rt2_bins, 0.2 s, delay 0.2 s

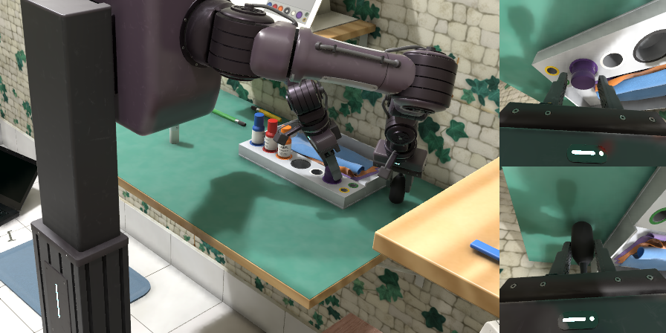R 590 -253 50, 40 15 -90, -34 94 1, 34. L 503 -122 66, 36 -21 -91, 50 86 0, 46. Base. Camera -694 -990 852, 64 61 -48, 71 -71 5

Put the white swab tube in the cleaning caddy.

0 127 132 137 127 128 130 184 114 150 138 127 126 134 147 128 128 128
